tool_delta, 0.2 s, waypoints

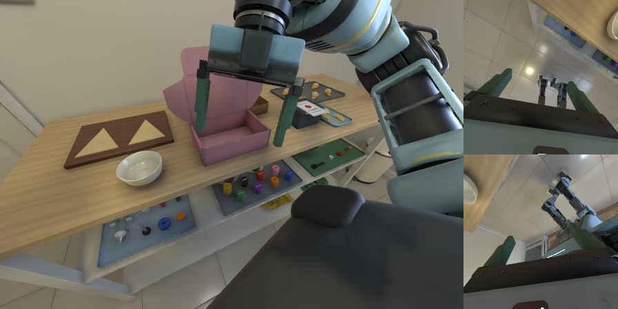R 12 136 197, -17 90 -41, 98 13 -14, 110. L -324 133 -47, -9 99 10, 76 0 65, 110. Base. Head -41 43. Camera 364, 0 68 73, 100 0 0

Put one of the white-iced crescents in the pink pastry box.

R525500495496522490500 L500500500
